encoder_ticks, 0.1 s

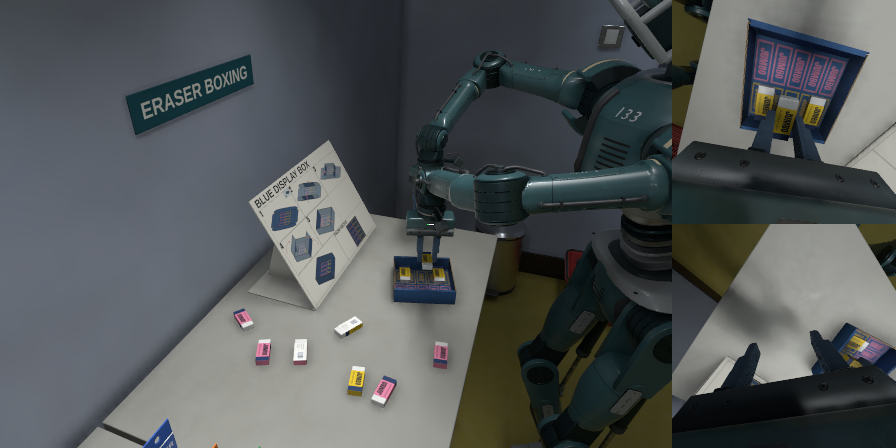R joints 98 46 -119 105 90 -66 18, 440 -217 111, 0 0 -100, -64 77 0, 71. L joints 83 1 -107 76 87 -72 -13, 445 -52 68, 0 0 -100, 100 1 0, 25. Torso joints 483. Base. Camera 539 937 728, 12 -86 -50, -99 -12 -3
3167,2568,689,3244,3068,1301,2255,71,2987,2065,831,2911,3033,1230,1898,25,483,0,0,2048

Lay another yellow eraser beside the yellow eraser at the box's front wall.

3166,2568,689,3243,3069,1300,2255,71,2974,2061,825,2900,3025,1239,1894,21,483,0,0,2048
